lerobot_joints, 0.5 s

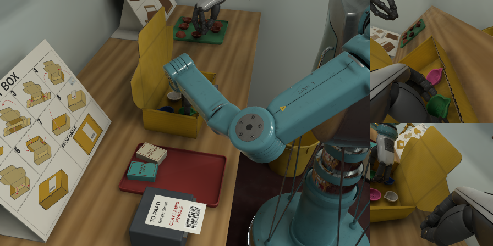R joints 60 66 -60 120 62 -48 19, 489 -219 174, 14 10 -98, 79 58 17, 0, tips 14 39 124, 21 48 125, 4 49 125. L joints 54 24 -60 85 71 -63 -34, 487 42 40, -1 0 -100, -19 98 0, 43, tips 15 -16 125, 21 -74 126, 4 -74 125. Torso joints 314. Base. Camera 311 893 700, 16 -76 -64, -98 -21 0
{"right_j1.pos": 60.4, "right_j2.pos": 66.4, "right_j3.pos": -60.3, "right_j4.pos": 120.4, "right_j5.pos": 62.3, "right_j6.pos": -47.9, "right_j7.pos": 18.6, "right_grip.pos": 0, "right_thumb_x.pos": 13.8, "right_thumb_y.pos": 38.9, "right_thumb_z.pos": 124.0, "right_index_x.pos": 21.5, "right_index_y.pos": 48.1, "right_index_z.pos": 124.8, "right_middle_x.pos": 4.4, "right_middle_y.pos": 49.1, "right_middle_z.pos": 124.8, "left_j1.pos": 54.3, "left_j2.pos": 24.4, "left_j3.pos": -59.7, "left_j4.pos": 85.5, "left_j5.pos": 71.2, "left_j6.pos": -63.3, "left_j7.pos": -33.9, "left_grip.pos": 45, "left_thumb_x.pos": 15.1, "left_thumb_y.pos": -15.8, "left_thumb_z.pos": 124.9, "left_index_x.pos": 21.2, "left_index_y.pos": -73.9, "left_index_z.pos": 125.8, "left_middle_x.pos": 3.8, "left_middle_y.pos": -73.7, "left_middle_z.pos": 125.4, "t1.pos": 314.1, "forward.pos": 0.0, "left.pos": 0.0, "turn_left.pos": 0.0}

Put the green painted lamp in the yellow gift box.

{"right_j1.pos": 60.4, "right_j2.pos": 66.4, "right_j3.pos": -60.3, "right_j4.pos": 120.4, "right_j5.pos": 62.3, "right_j6.pos": -47.8, "right_j7.pos": 18.5, "right_grip.pos": 0, "right_thumb_x.pos": 14.0, "right_thumb_y.pos": 42.5, "right_thumb_z.pos": 123.0, "right_index_x.pos": 21.8, "right_index_y.pos": 49.7, "right_index_z.pos": 125.0, "right_middle_x.pos": 4.4, "right_middle_y.pos": 48.9, "right_middle_z.pos": 124.7, "left_j1.pos": 53.4, "left_j2.pos": 24.1, "left_j3.pos": -60.0, "left_j4.pos": 84.3, "left_j5.pos": 70.8, "left_j6.pos": -62.0, "left_j7.pos": -35.2, "left_grip.pos": 42, "left_thumb_x.pos": 15.1, "left_thumb_y.pos": -17.3, "left_thumb_z.pos": 124.8, "left_index_x.pos": 21.1, "left_index_y.pos": -72.8, "left_index_z.pos": 125.7, "left_middle_x.pos": 4.0, "left_middle_y.pos": -71.9, "left_middle_z.pos": 124.9, "t1.pos": 314.2, "forward.pos": -0.1, "left.pos": -0.2, "turn_left.pos": 0.0}
